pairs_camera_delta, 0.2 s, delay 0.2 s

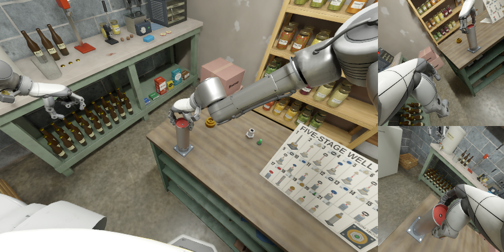R -31 -7 688, 0 65 76, -85 -40 35, 58, tips 12 11 134, 26 85 135, 7 86 135, -11 44 71. L -464 -53 642, 5 69 72, -73 52 -45, 37, tips 13 -14 128, 16 -88 129, 7 -47 80, -11 -43 71. Base. Camera 709, 0 -65 -76

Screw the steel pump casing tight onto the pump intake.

R: position x=+1 y=-2 z=+1 rotation rx=-0.1 ry=+5.3 rz=+6.2 grip=-16 thumb thumb_x=+0 thumb_y=+5 thumb_z=+0 index index_x=-1 index_y=-5 index_z=+0 middle middle_x=+0 middle_y=-5 middle_z=-1 ring ring_x=+0 ring_y=+0 ring_z=-1 | L: position x=+0 y=+0 z=+0 thumb thumb_x=+0 thumb_y=+0 thumb_z=+0 middle middle_x=+0 middle_y=+0 middle_z=+0 ring ring_x=+0 ring_y=+0 ring_z=-1 | base forward=+0 left=+0 turn_left=+0.0
